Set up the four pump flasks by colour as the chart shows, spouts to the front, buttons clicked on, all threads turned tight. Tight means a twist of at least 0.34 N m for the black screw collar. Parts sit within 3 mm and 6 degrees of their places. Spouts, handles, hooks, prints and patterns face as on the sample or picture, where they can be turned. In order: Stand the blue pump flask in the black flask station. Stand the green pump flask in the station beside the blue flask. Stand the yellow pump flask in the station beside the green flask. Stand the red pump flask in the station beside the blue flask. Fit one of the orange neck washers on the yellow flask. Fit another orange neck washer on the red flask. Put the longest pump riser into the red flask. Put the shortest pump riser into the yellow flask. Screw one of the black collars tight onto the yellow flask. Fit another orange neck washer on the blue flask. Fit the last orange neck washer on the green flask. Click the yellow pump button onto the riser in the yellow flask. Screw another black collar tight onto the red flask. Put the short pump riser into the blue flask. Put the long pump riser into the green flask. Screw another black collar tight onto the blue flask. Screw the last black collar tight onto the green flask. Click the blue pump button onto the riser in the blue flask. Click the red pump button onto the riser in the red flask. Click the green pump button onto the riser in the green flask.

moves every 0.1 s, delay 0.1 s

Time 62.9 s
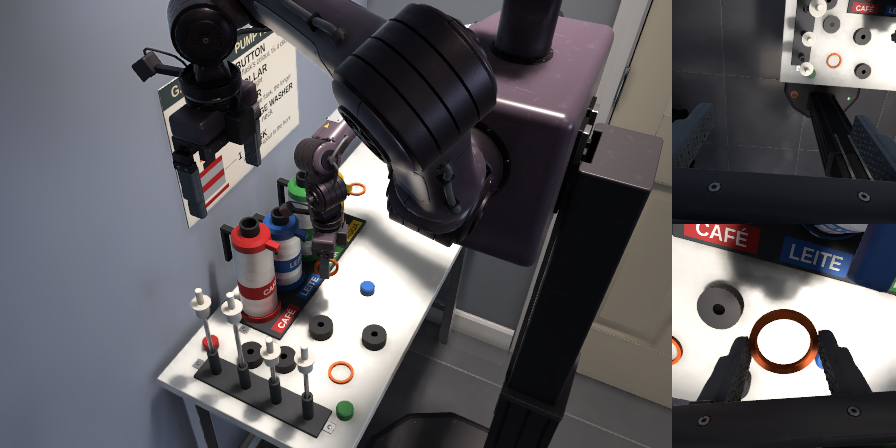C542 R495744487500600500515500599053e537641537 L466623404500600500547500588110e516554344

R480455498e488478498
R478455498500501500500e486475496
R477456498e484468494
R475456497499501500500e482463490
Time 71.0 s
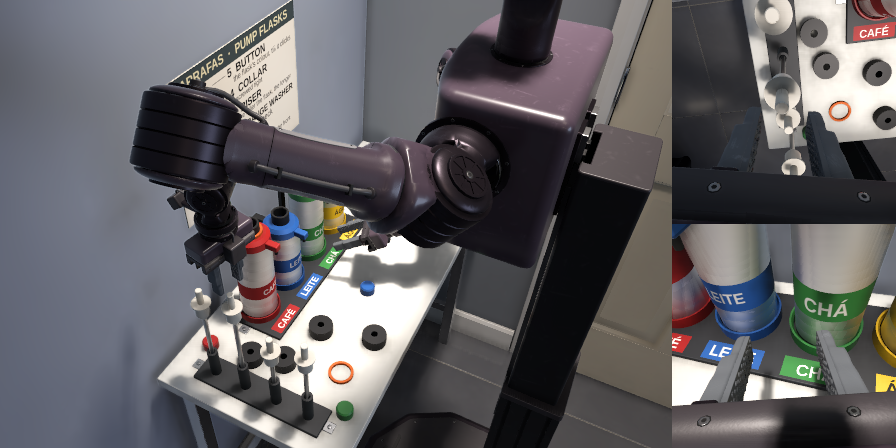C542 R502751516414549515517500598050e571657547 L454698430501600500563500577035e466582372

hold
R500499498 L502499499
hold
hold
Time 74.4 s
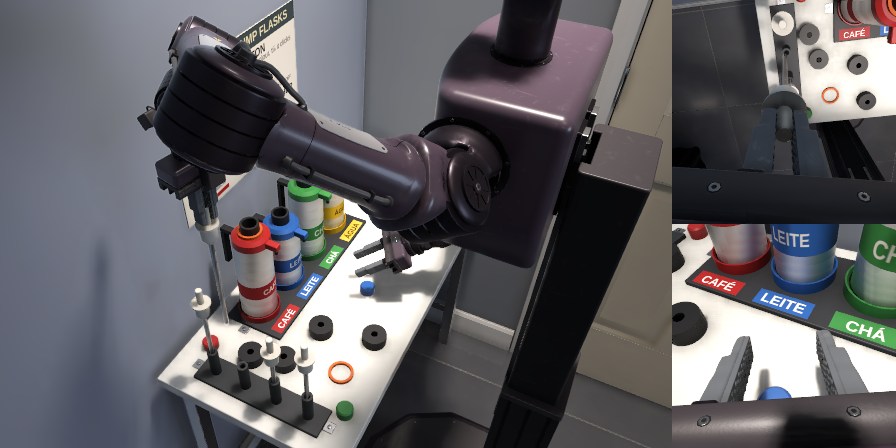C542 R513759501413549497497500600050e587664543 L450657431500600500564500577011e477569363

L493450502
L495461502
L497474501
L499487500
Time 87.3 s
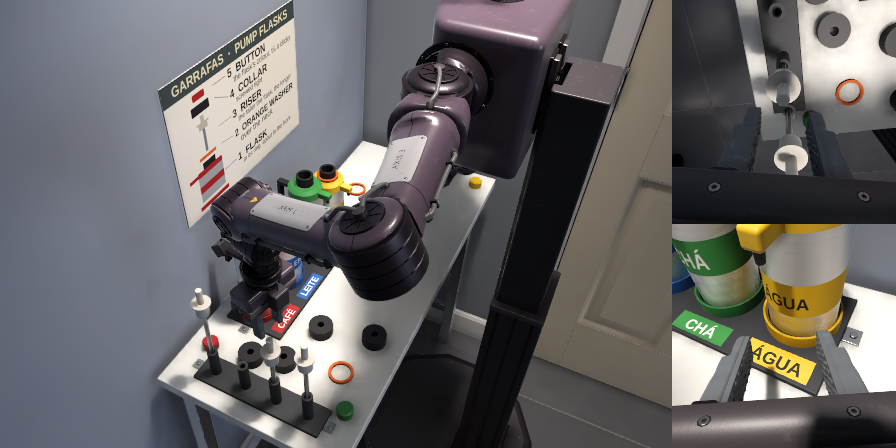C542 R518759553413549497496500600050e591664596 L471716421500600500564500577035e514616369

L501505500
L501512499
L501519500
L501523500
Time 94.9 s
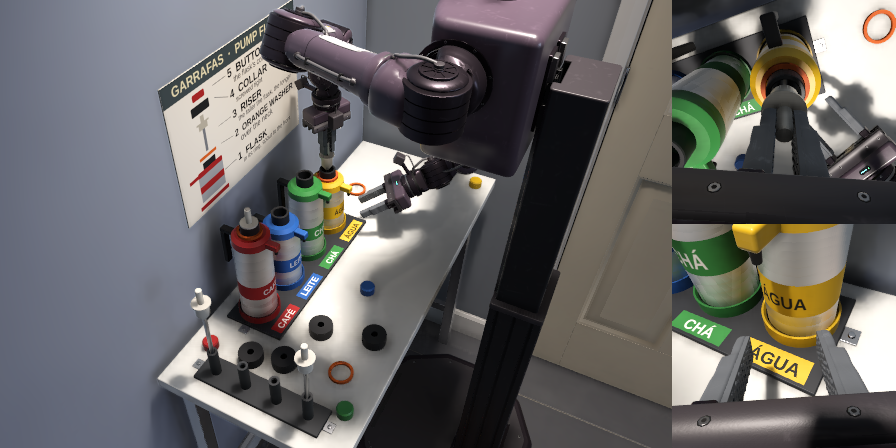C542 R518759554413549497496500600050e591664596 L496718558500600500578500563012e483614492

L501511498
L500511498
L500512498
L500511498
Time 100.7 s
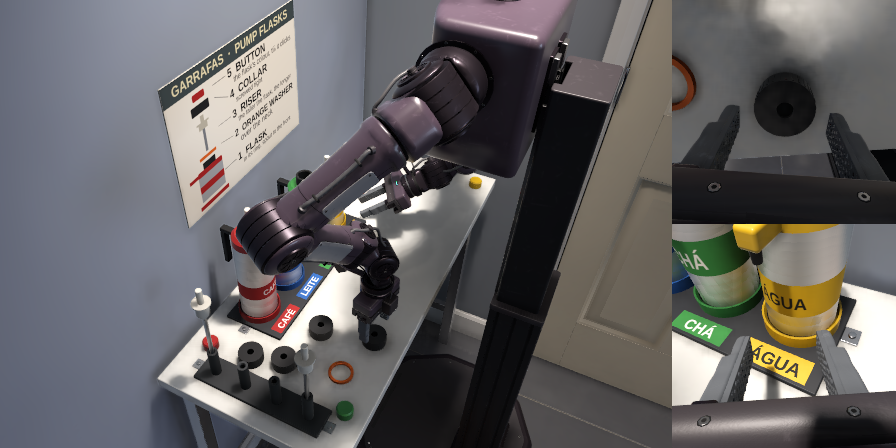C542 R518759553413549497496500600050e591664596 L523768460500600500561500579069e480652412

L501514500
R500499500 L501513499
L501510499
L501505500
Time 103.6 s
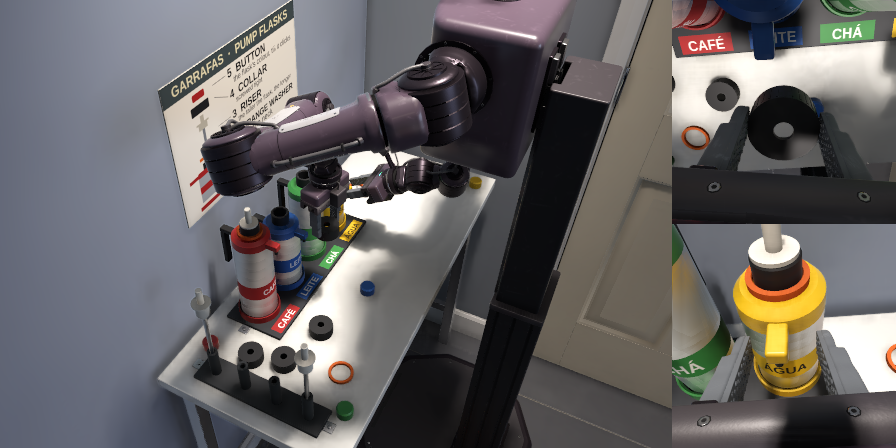C542 R507742553422548540545500589050e598677581 L495724499500600500561500579053e465634434

L479470535e495462531
L479471537e499471530
L482475540e503481533
L486480543500499500500e506479537
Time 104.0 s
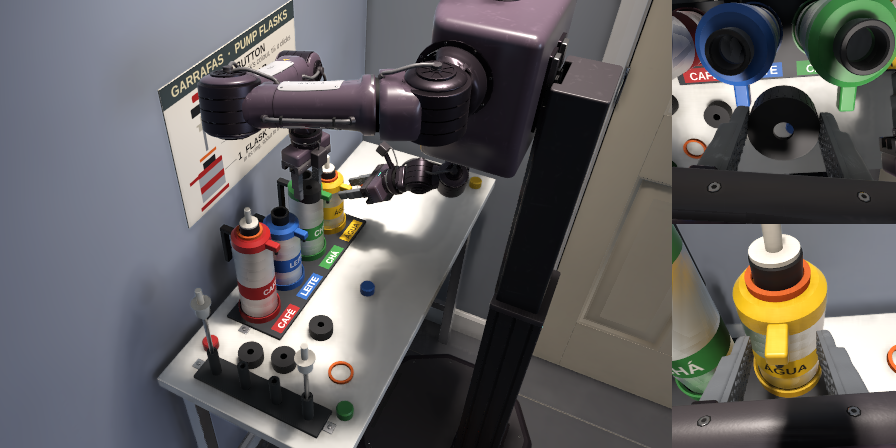C542 R507742552422548539545500589050e598677580 L485711515500600500560500580053e463618448

L494487547e509484543
L503494549501499501500e514495545
R501499500 L513502548501499501500e517504546
L521510544e521510545
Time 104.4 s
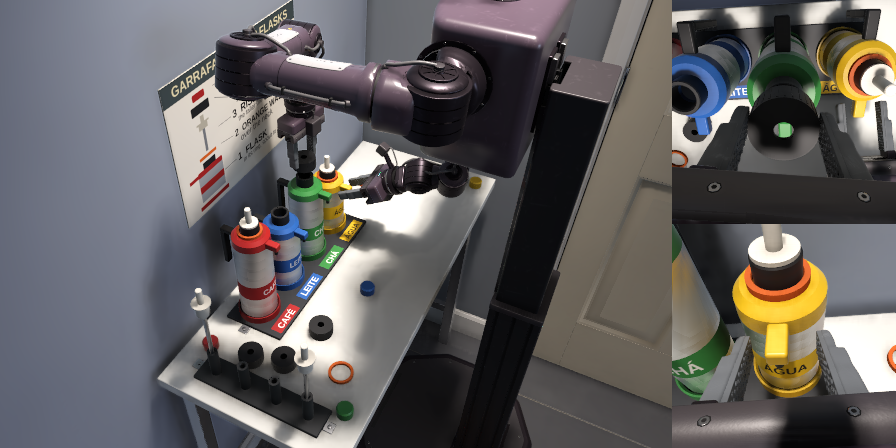C542 R507742552422549539545500589050e598677580 L483706534500600500559500581053e467612467

L525514541501499500500e524512542
L525515537
L520511529
L514507519
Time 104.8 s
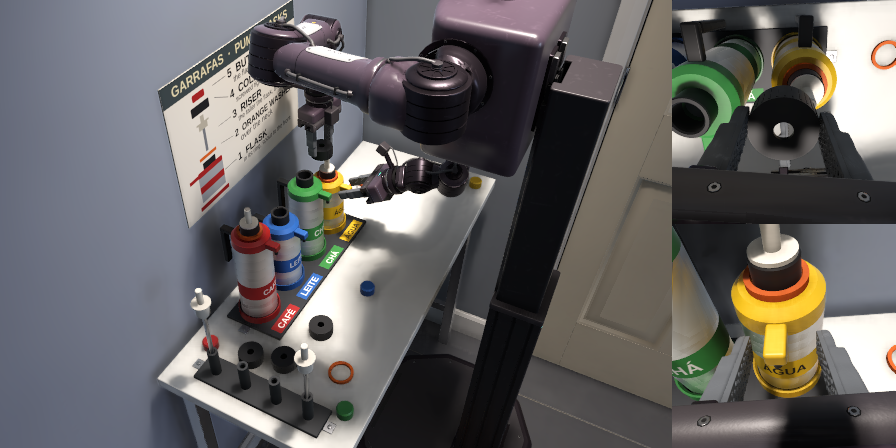C542 R507742553422548539545500589050e598676580 L494713555500600500558500581053e477617486

L507503508
L502501500500499500500
hold
hold
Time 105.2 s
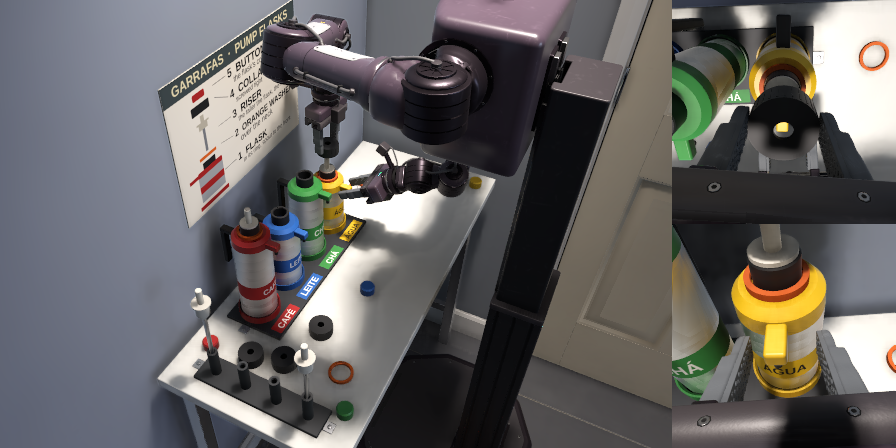C542 R507742553422548539545500589050e598677580 L496714559500600500557500582053e482619491

L501499499
hold
L501504499500502500500
L500513498500504500500
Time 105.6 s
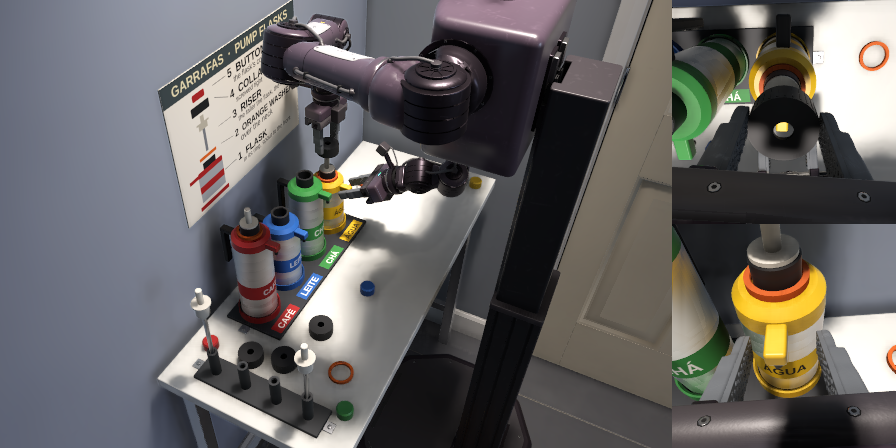C542 R507742553422548539545500589050e598676580 L496714559500600500558500582053e482619491

L499520498500505500500
R501499498 L499524499501505500500
R501499498500500500460 L500523498501504500500
R501499498500499500460 L501517499
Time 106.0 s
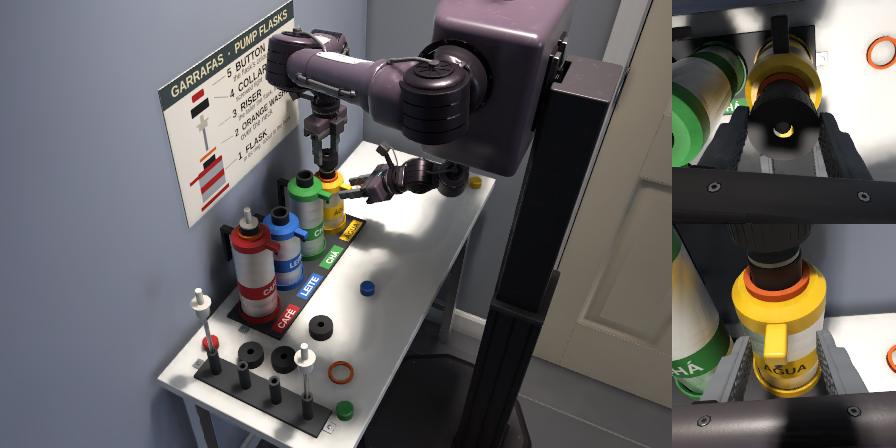C542 R508742552422549539545500589050e598677580 L496724559500600500563500577053e484624492

R501499499501500500460 L501512498500501500500
L501510498
R500499498500500500500 L500508498
hold
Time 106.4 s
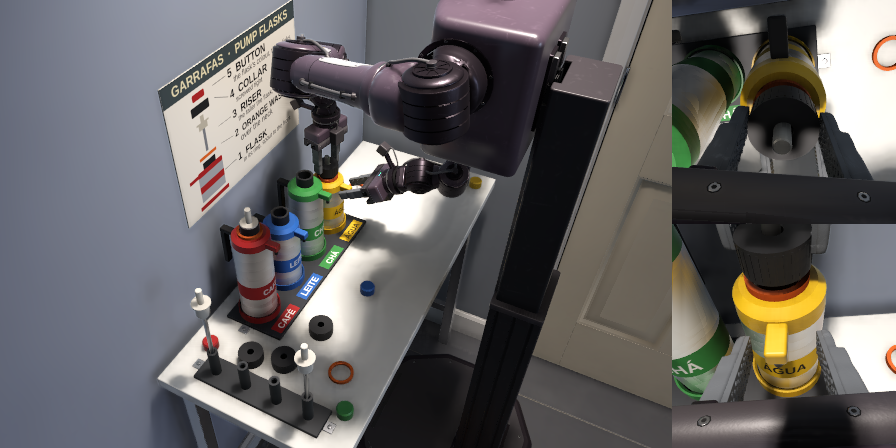C542 R508742552422548539545500589050e598677580 L496730559500600500565500576053e485627493

hold
R500500500500500500460
R500500499500500500470
hold
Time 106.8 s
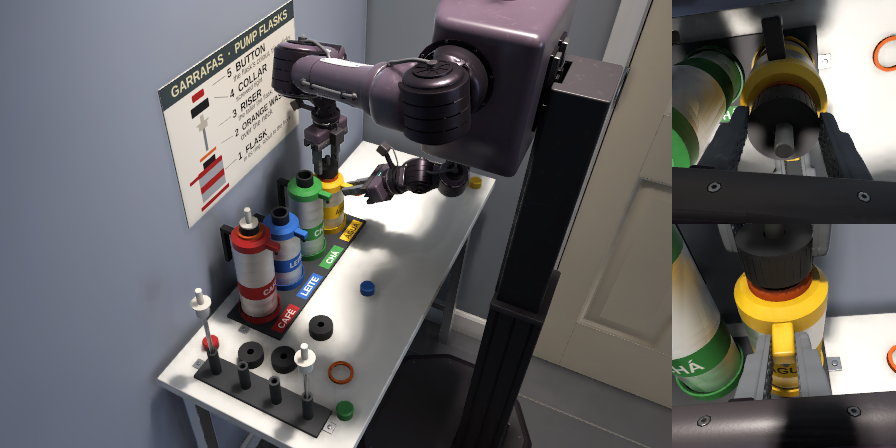C542 R508742552422548539545500589017e598676580 L496730559500600500565500576053e486628493

hold
L501501498500507500500
L501501498500516500500e502494503
L501501498500527500500
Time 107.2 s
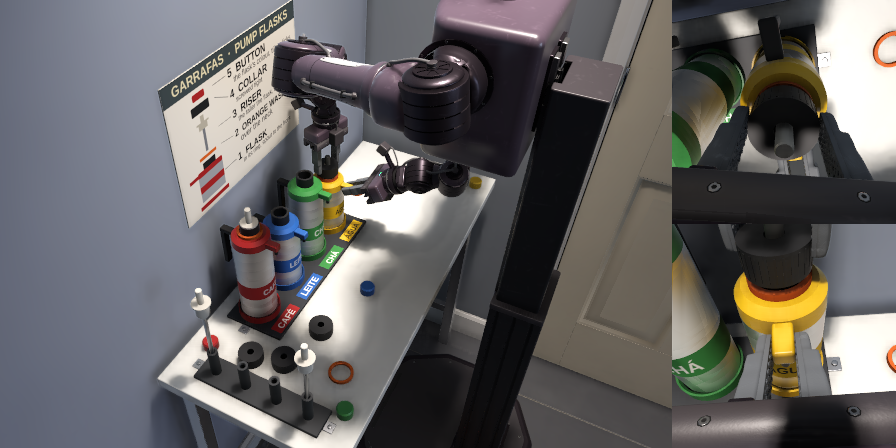C542 R508742552422548539545500589017e598676580 L496730559500600500570500571053e486628493

L501501499500536500500
L501501498500544500500
L501501498500550500500e502497502
L501501498500553500500e501501500
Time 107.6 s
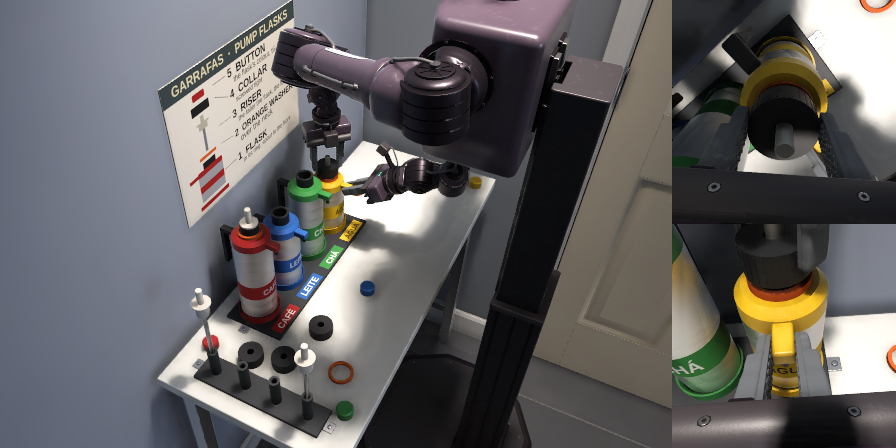C542 R508742552422548539545500589017e598677580 L496730559500600500598500521053e487623495

L501501498500553500500e502500502
L501501497500553500500e501500501
L501501497500554500500e500503500
L501501497500554500500e500503500
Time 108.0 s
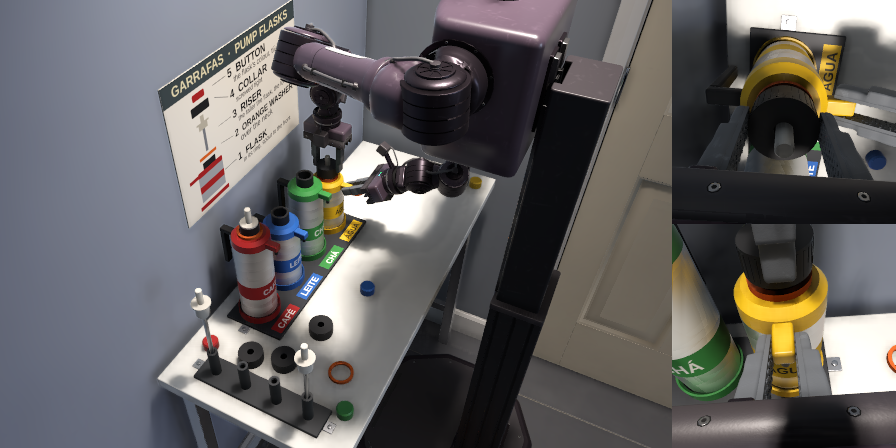C542 R508742552422548539545500589017e598677580 L497730559500600500583500445053e487623495

L500501497500553500500e500502500
L500501497500553500500e501499502
L500501497500553500500e500500500
L500501497500554500500e500502501
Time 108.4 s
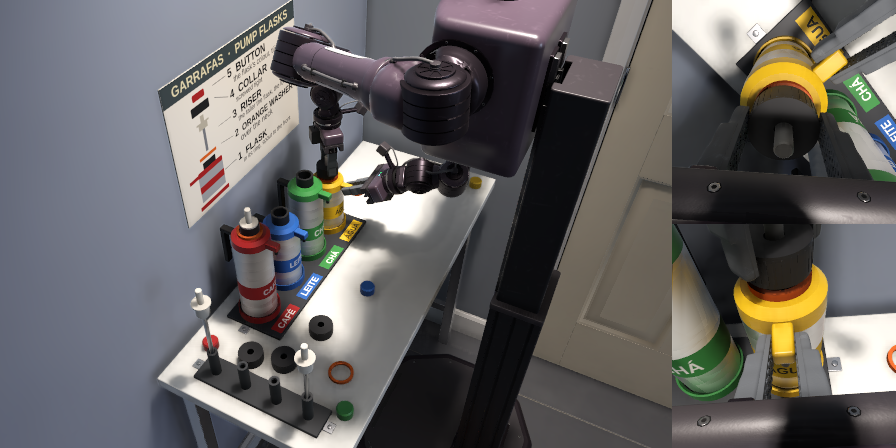C542 R508742552422548539545500589017e598677580 L497730559500600500518500402053e487623495

L500501497500554500500e500503501
L499501498500553500500e501502502
L499501498500553500500e501502502
L499501498500554500500e501500501
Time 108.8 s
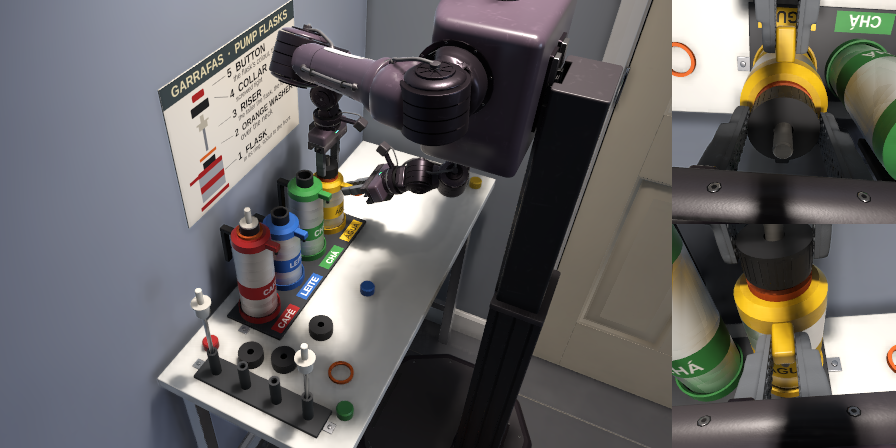C542 R508742552422548539545500589017e598677580 L497730558500600500441500419053e486623495

L499501498500553500500e501501502
L499501498500553500500e501503502
L499501498500553500500e501502502
L499501499500553500500e502501502
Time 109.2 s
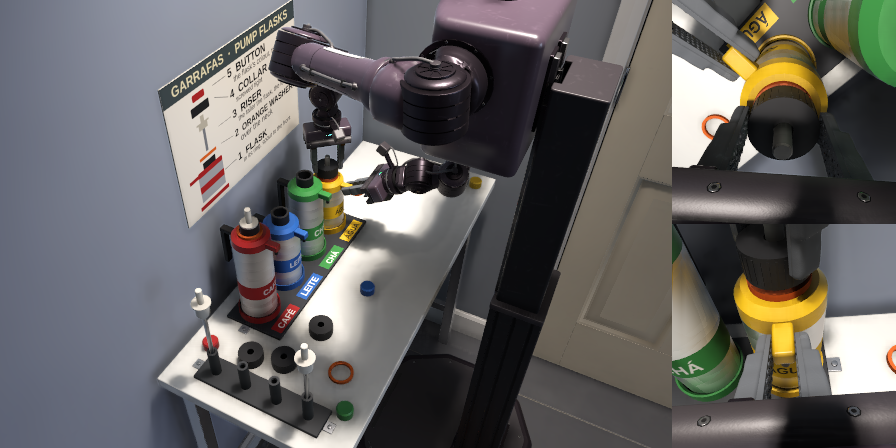C542 R508742552422548539545500589017e598677580 L496730558500600500401500486053e486622494

L499501499500554501500e502502502
L500501499500554501500e502503502
L500501499500553500500e502503503
L500501499500553500500e501504500
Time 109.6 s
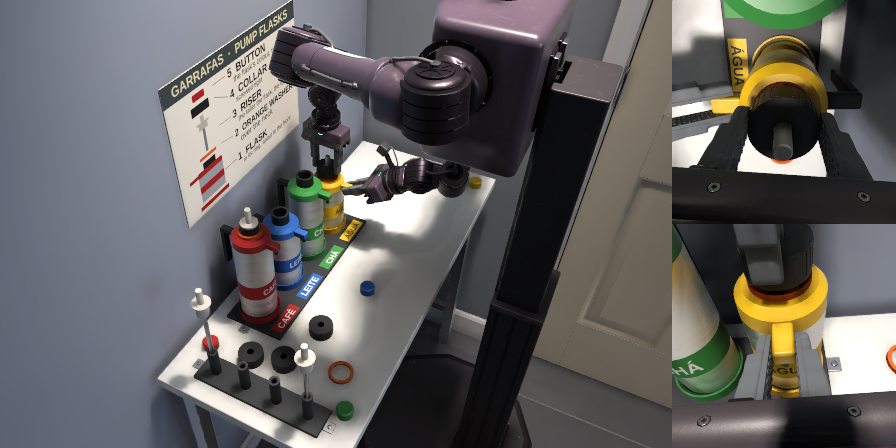C542 R508742552422548539545500589017e598677580 L496730558500600500421500562053e486622494

L500501499500553501500
L500501500500553500500e506493507
L500501500500552500500
L501501499500545501500
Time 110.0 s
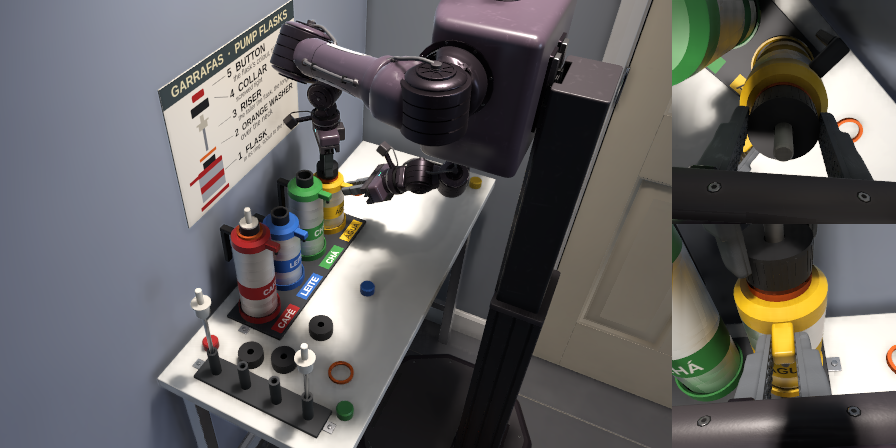C542 R508742552422548539545500589017e598677580 L496730558500600500489500599053e487621496

L501501499500535500512
L501501499500520500500
hold
hold
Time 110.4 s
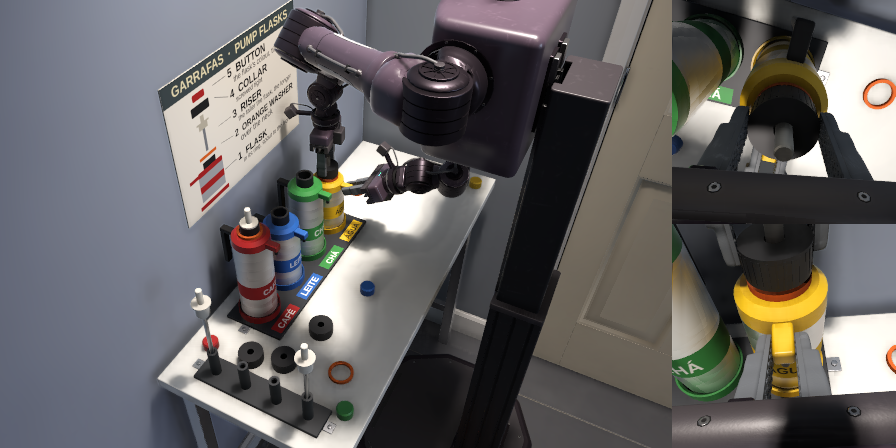C542 R508742552422548539545500589017e598677580 L496731559500600500531500595053e489617498

hold
hold
L501499498500499500500
L500499498500493500500
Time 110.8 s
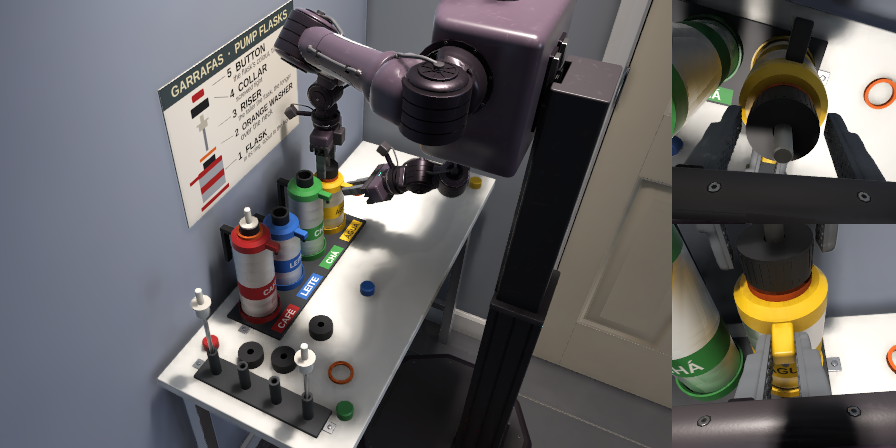C542 R508742552422548539545500589017e598677580 L496731559500600500531500595065e489617498

L500499498501485500500
L500499497501474500500
L500499497500465500500
L500500498500457500500
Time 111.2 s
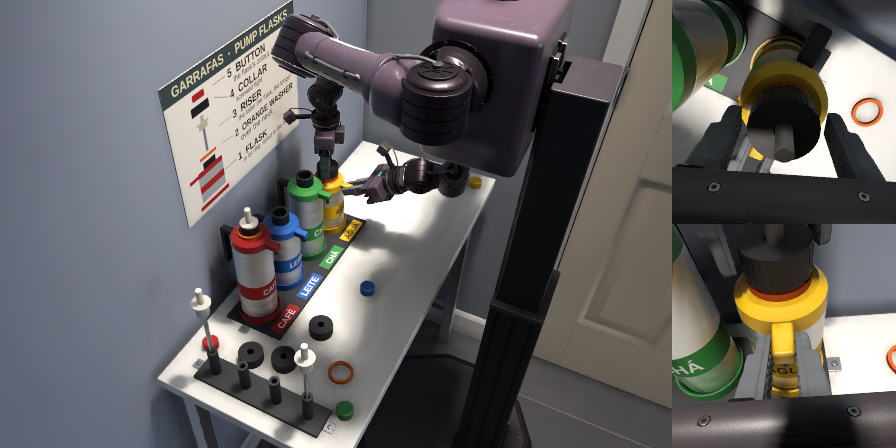C542 R508742552422548539545500589017e598677580 L496731558500600500501500600065e488619496

L500500498500453500500
L501499497500451500500
L501499497500450500500
L501500498500450501500
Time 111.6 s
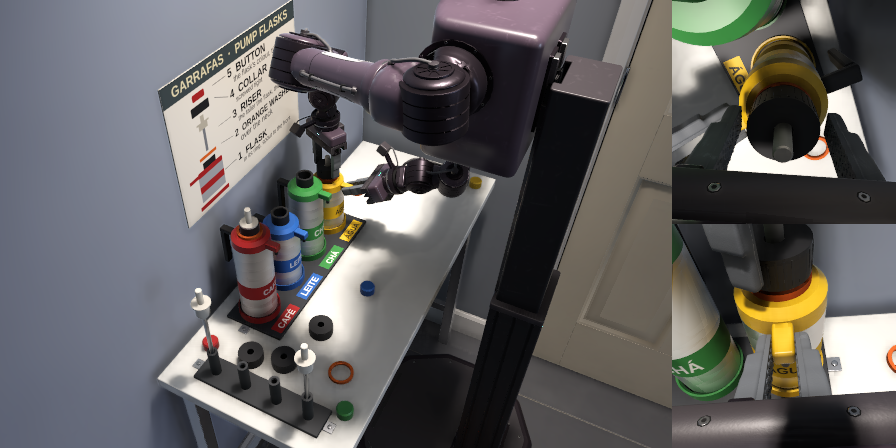C542 R508742552422548539545500589017e598677580 L496731558500600500435500576065e486625494

L501500498500450501500
L502499498500450500500
L502499498500450500500
L501499498500451500500
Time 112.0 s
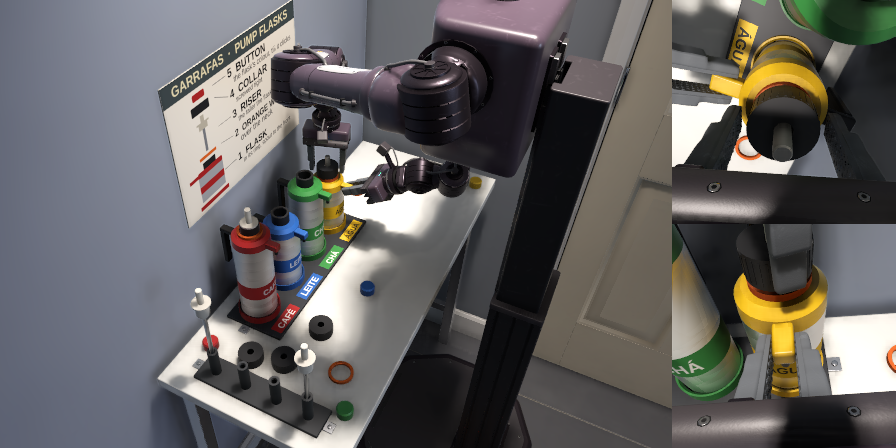C542 R508742552422548539545500589017e598677580 L496731558500600500400500509065e485631491

L501500499500451500500
L501500499500450500500
L502499499500450500500
L501499499500450501500
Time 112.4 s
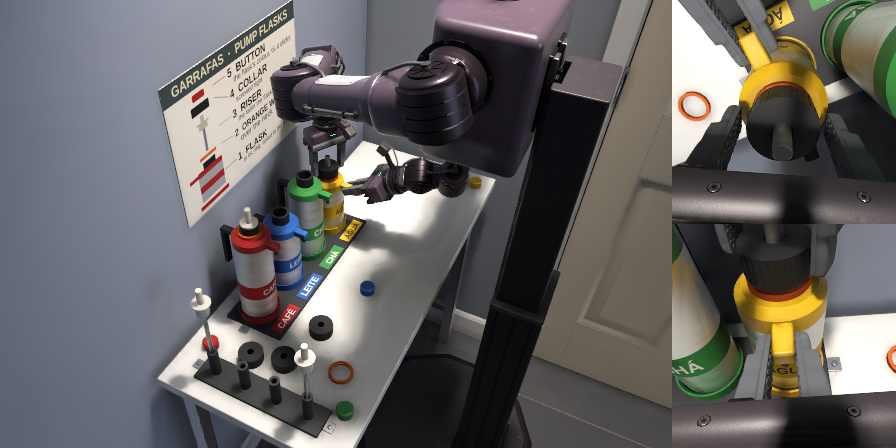C542 R508742552422548539545500589017e598677580 L496731558500600500421500438065e486637490

L501499499500452501500
L501500499501458500500e501504499
L501500499501467500500
L501499499500481500500
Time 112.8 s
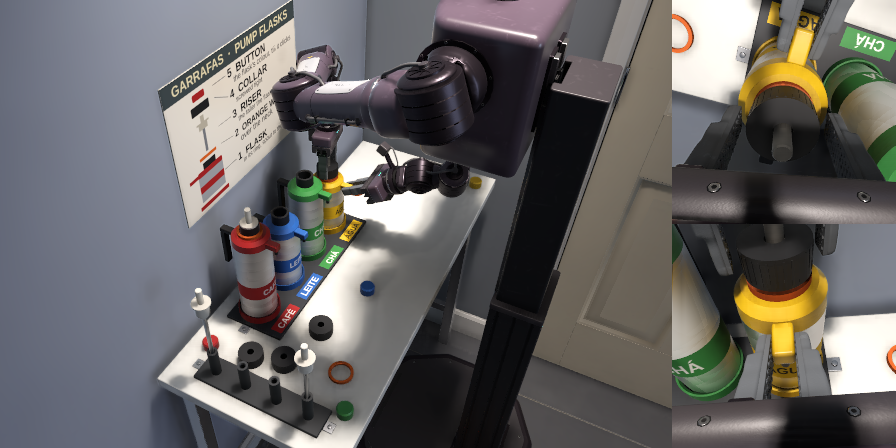C542 R508742552422548539545500589017e598677580 L497731558500600500478500403065e486641488

hold
hold
L500499499
L500499499500500500460
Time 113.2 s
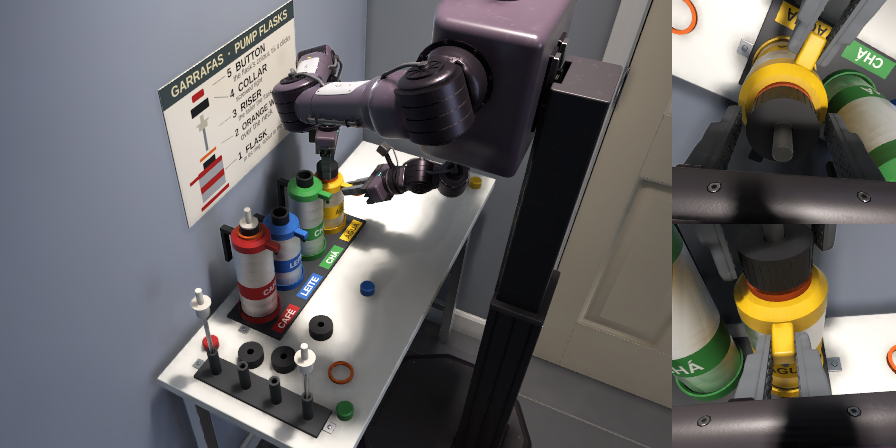C542 R508742552422548539545500589017e598677580 L497731558500600500488500401065e487642488

L500499499500500500460
L501499499500500500460
hold
hold
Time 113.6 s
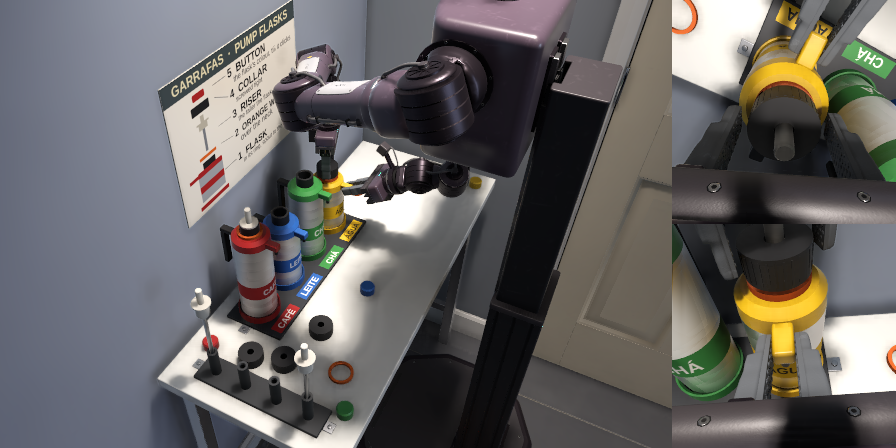C542 R508742552422548539545500589017e598677580 L497731559500600500488500401064e487641489

L500499498501500500460
L500499498501500500490
L500499498500500500490
L500499499500502501490
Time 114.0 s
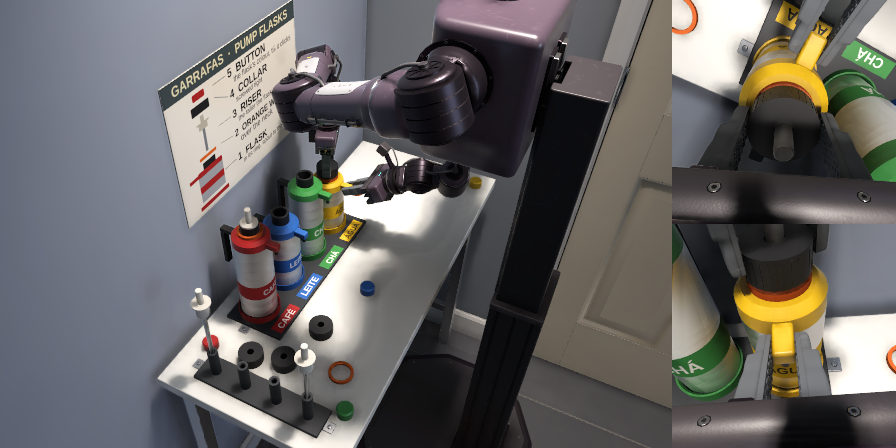C542 R508742552422548539545500589017e598677580 L497731558500600500488500401053e487641488

L500499499501508501500
L500499498501515500500
L500499498500526500500
L500499498500535500500
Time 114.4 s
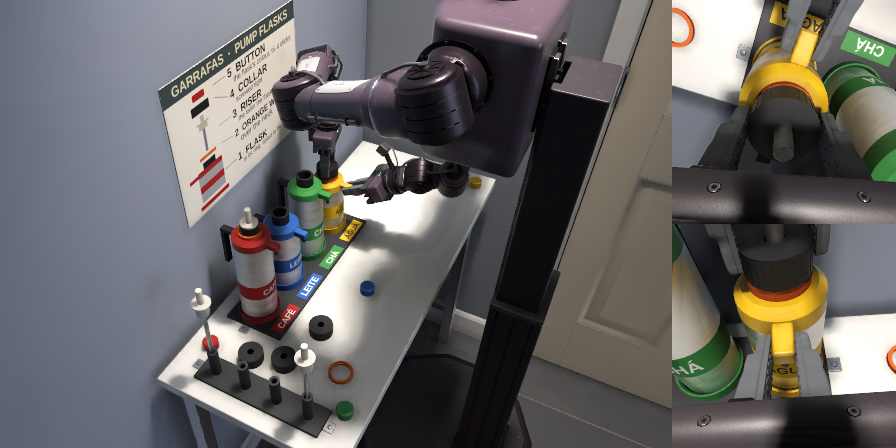C542 R508742552422548539545500589017e598677580 L497731558500600500472500404053e487641489

L500499498501543500500
L500499498501548500500
L500499498500549500500
L500499498500549500500
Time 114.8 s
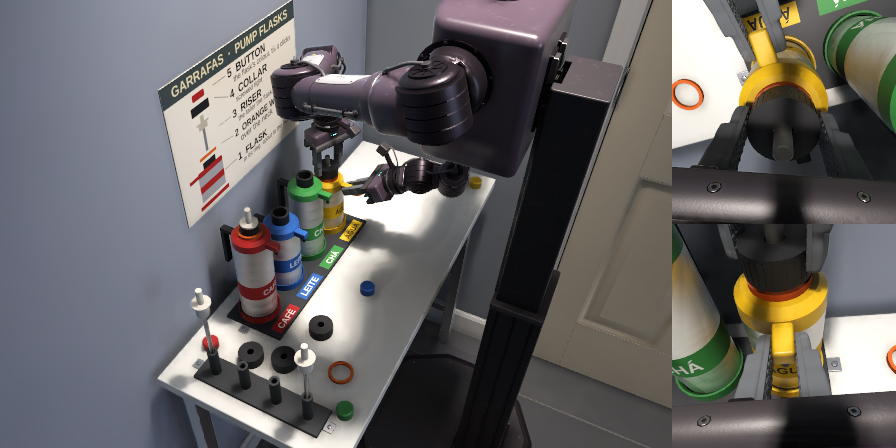C542 R508742552422548539545500589017e598677580 L496731558500600500418500443053e486637490

L499499498500550500500
L499499498500550500500
L499499499500550500500e502483507
L500499499500550500500
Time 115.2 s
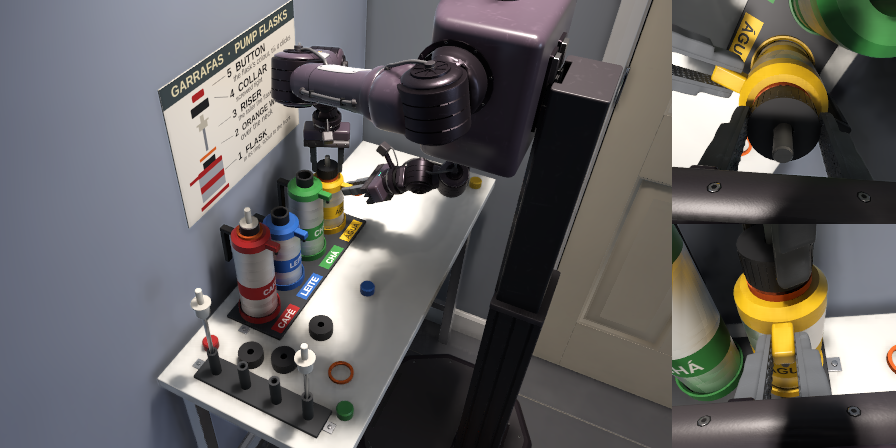C542 R508742552422548539545500589017e598677580 L496731558500600500401500515053e485631492

L500499499500550500500
L500499499500550500500
L500499499500550500500e503492505
L500499499499550500500
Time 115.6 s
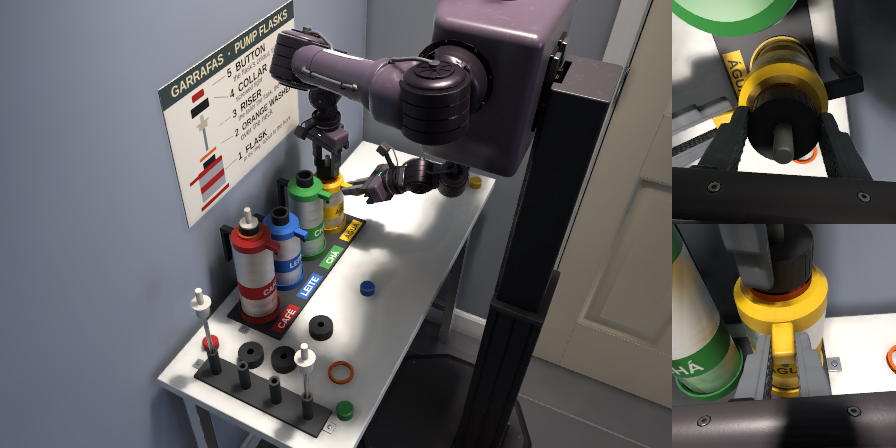C542 R508742552422548539545500589017e598677580 L496731558499600500439499579053e486624494

L500499499499550500500
L500499499499548500500
L500499499499542500500
L500499499499533500512
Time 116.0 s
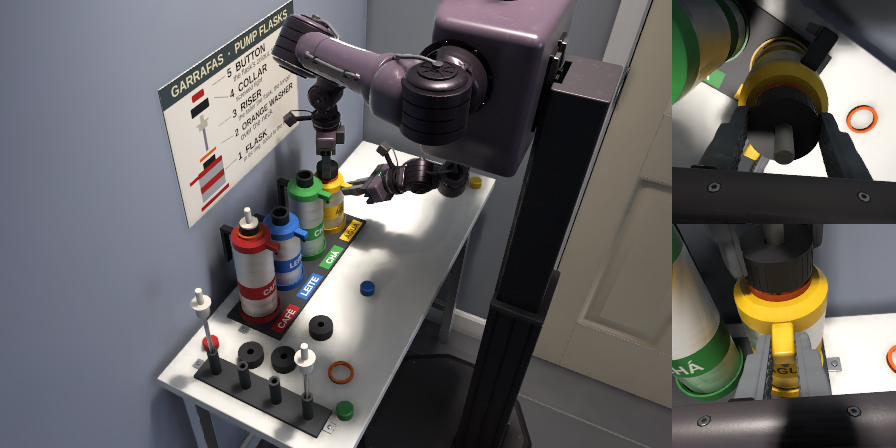C542 R508742552422548539545500589017e598677580 L496731558500600501508499600053e488619497

L500499499499519500500
hold
hold
hold
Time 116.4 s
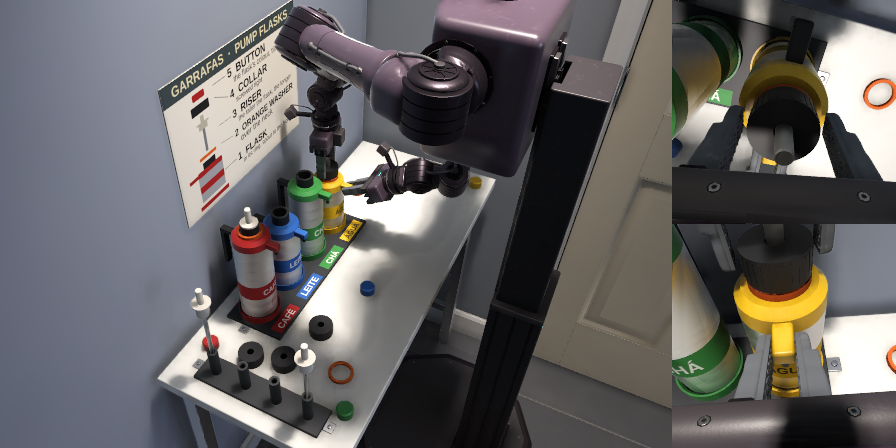C542 R508742552422548539545500589017e598677580 L495731559500600500531500595065e489616498

L501499498500500500500
L501499498500499500500
L501499498500493500500
L501500498500485500500
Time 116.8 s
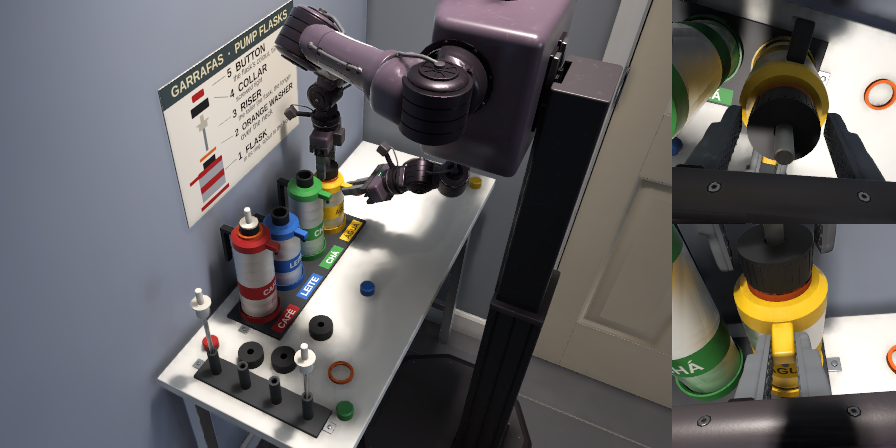C542 R508742552422548539545500589017e598677580 L496731559500600500531500595065e490616498

L500500498500474500500
L500499498500464500500
L500499497500458501500e494518492
L501500497500454501500
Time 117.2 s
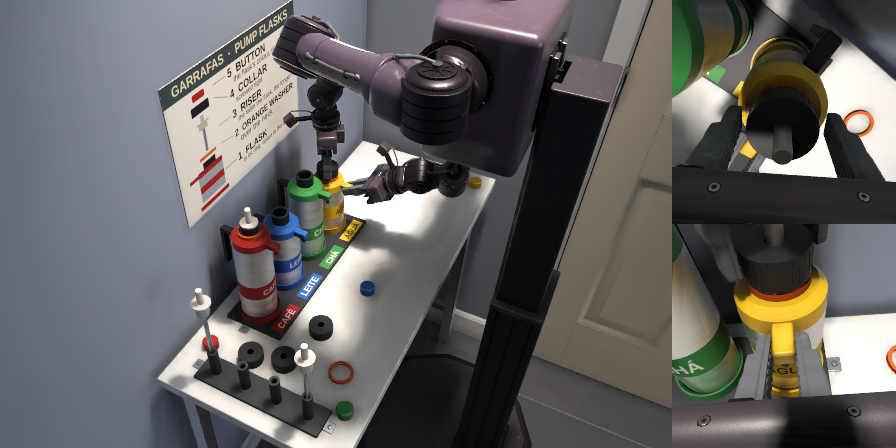C542 R508742552422548539545500589017e598677580 L496731558500600500485500599065e488619497

L501500497500452500500
L501499498501451500500
L501499498501451500500
L501499498500452500500
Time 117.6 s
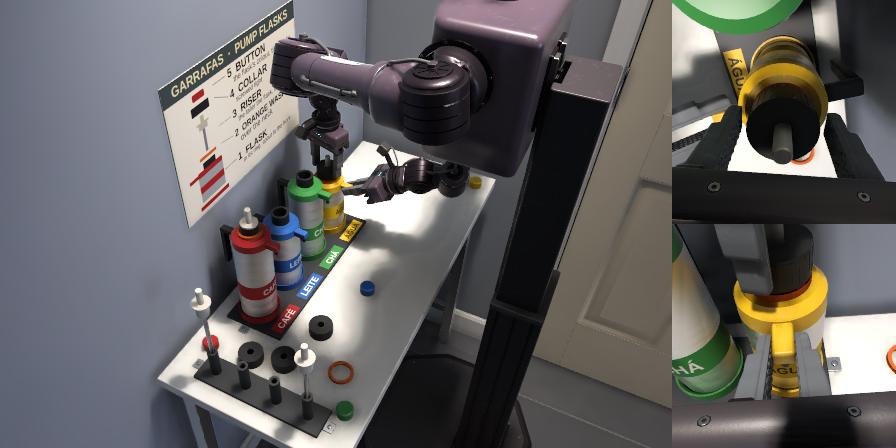C542 R508742552422548539545500589017e598677580 L496731558500600500423500563065e486627493

L501499498500452500500
L502500498500452500500
L502500498500452500500
L501499499500451500500
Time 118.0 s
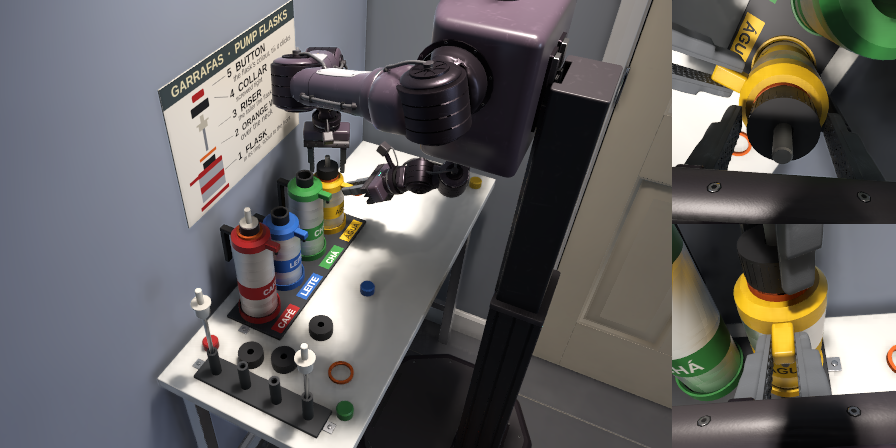C542 R508742552422548539545500589017e598677580 L496731558500600500400500495065e485633491

L501499499500451501500
L501500499500452501500
L501500499500452500500
L501499499500451500500
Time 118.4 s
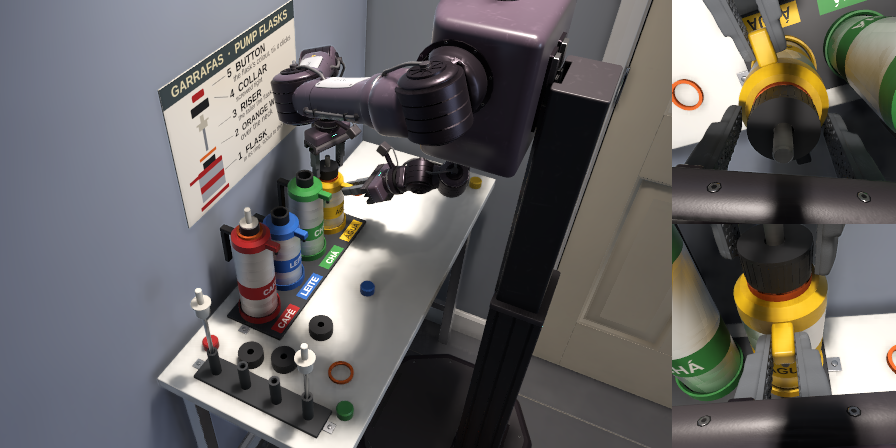C542 R508742552422548539545500589017e598677580 L497731558500600500430500429065e486639489

L501499499501451500500
L501499499501452500500e501503500
L501499500500452500500
L501499500500453500500e503501503
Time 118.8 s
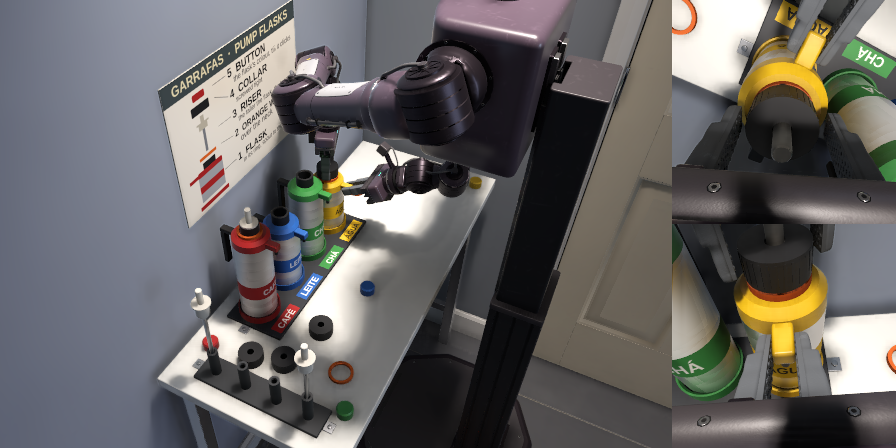C542 R508742552422548539545500589017e598677580 L496731558500600500497500400065e487642488

L501500499500458500500
L500499499500467500500e502500502
L500499498500481500500
L500499499
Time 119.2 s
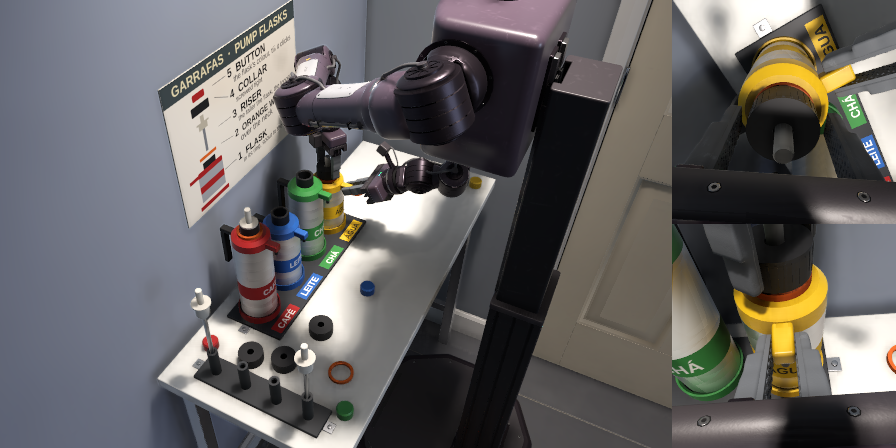C542 R508742552422548539545500589017e598677580 L497731559500600500551500414065e487643488

hold
hold
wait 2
L500499498
L500498497
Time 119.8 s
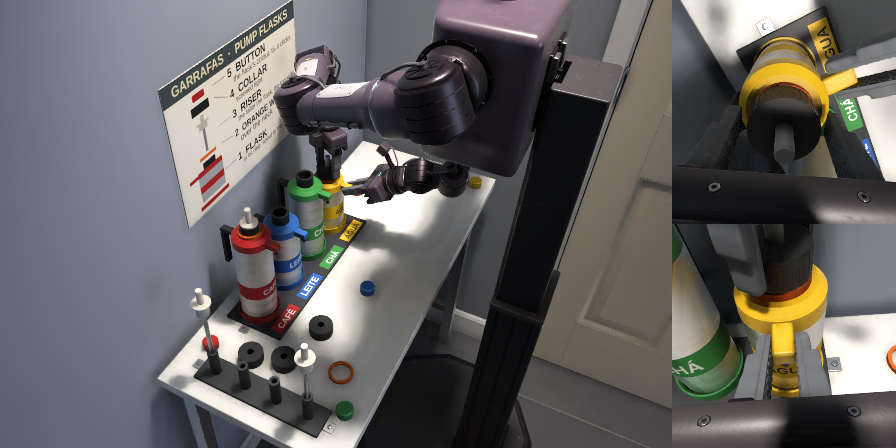C542 R508742552422548539545500589017e598677580 L497732559500600500553500415065e488643488

hold
hold
hold
L501500499500500500460
L501500499500500500460
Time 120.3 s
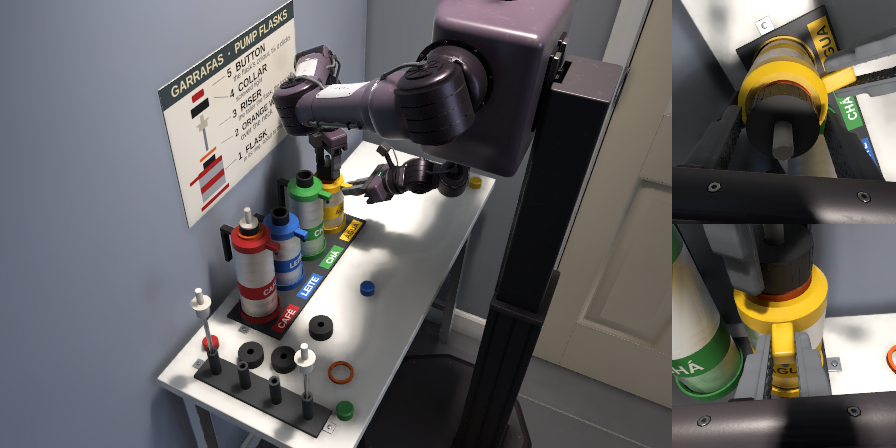C542 R508742552422548539545500589017e598677580 L496731558500600500553500415065e487643488

L501499498500500500460
hold
hold
hold
hold
